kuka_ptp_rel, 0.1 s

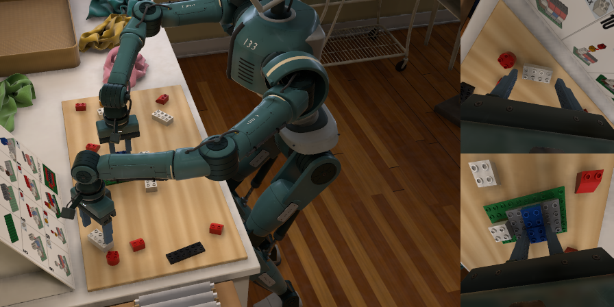R joints 94 -3 -108 65 -78 76 -26, 492 65 858, -1 -1 -100, 100 4 -1, 31. L joints 87 40 -93 58 -90 84 -129, 591 340 866, 0 1 -100, 54 -84 -1, 74. Torso joints 346. Base. Camera 584 1429 2035, -22 -72 -66, -96 27 3

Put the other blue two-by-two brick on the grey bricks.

R: PTP_REL {A1 -0.64, A2 -0.29, A3 -0.25, A4 -0.78, A5 -0.24, A6 -0.32, A7 -0.40}
R: GRIP(17.5)
L: PTP_REL {A1 -0.06, A2 -0.13, A3 0.00, A4 -0.29, A5 0.03, A6 -0.01, A7 -0.16}
